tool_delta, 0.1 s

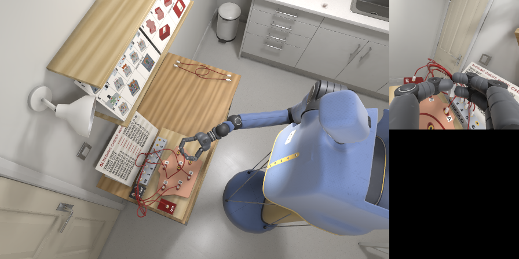R -78 1340 404, -87 10 -49, -50 -29 82, 0, tips 0 -13 158, 15 5 159, -15 11 161. Base. Camera 2438, 0 93 38, 100 0 0

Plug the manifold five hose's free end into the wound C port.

R443509500512494512500t500510494i500492495m500489494 B500500500
